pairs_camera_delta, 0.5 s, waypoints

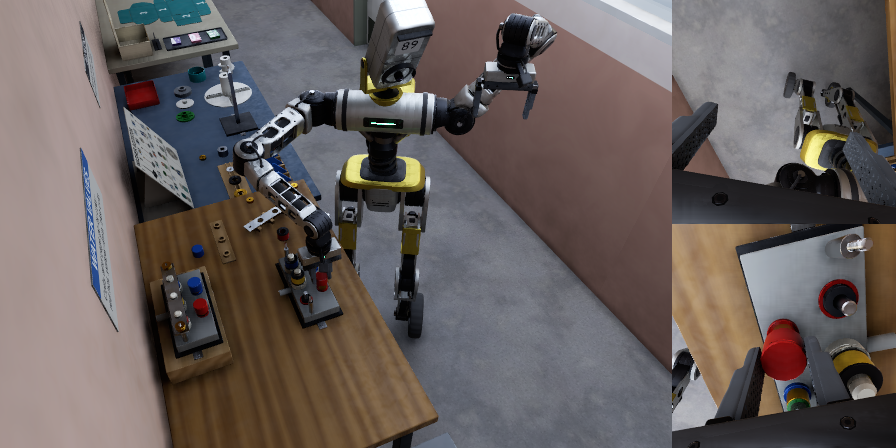R -43 151 1498, 3 72 70, -92 29 -26, 35. L 408 -277 1297, 2 72 70, -99 -8 11, 110. Base. Camera 2097, -3 -72 -70

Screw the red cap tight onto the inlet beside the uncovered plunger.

R: position x=+0 y=+5 z=+5 rotation rx=+1.1 ry=+34.0 rz=+32.7 grip=-6 | L: position x=+0 y=+0 z=+0 | base forward=+0 left=+0 turn_left=+0.0
